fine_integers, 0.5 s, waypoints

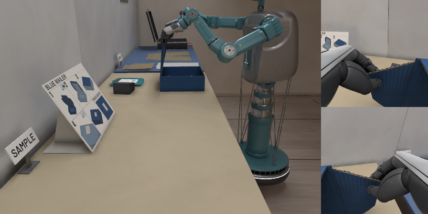R 671 -218 322, 36 47 -81, 82 -58 3, 0, tips 14 43 122, 22 53 124, 5 59 125. L 672 211 322, 36 -46 -81, -82 -58 -4, 0, tips 13 -42 123, 21 -53 124, 4 -59 126. Base. Camera 614 1848 503, 5 -94 -34, -100 -5 -2
67112,-21758,32190,-24504,-12800,-8133,0,1398,4285,12201,2169,5325,12402,466,5920,12510,67192,21067,32174,24487,-12861,8234,0,1320,-4248,12279,2144,-5268,12433,372,-5886,12561,0,0,0

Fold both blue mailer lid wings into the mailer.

65211,-20017,31932,-25842,-10648,-8735,0,1998,5885,11501,2042,4278,11958,466,4820,12010,65326,19362,32046,25769,-10801,8790,0,2048,-5931,11575,2005,-4033,11878,472,-4786,12061,8,2,0
